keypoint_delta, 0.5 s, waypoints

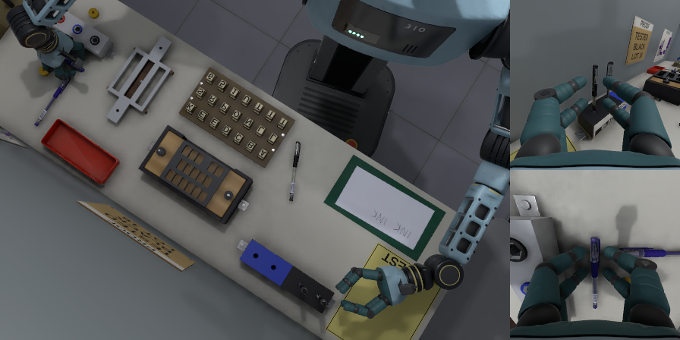R -484 1171 414, 0 100 0, -52 0 -85, 23, tips 19 -20 131, 19 20 131, -19 20 131, -19 -19 131. L 190 1057 -156, -97 -1 -24, -24 -2 97, 21, tips 19 18 131, 19 -19 131, -19 -18 131, -19 19 131. Base. Camera 1186, -1 99 11, 100 1 0

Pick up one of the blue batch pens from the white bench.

R500501500490500484510500516t500510500i500490500m500489500r500511500 L500500500501499496498499505t500500500i500500500m500500500r500500500 B500500500
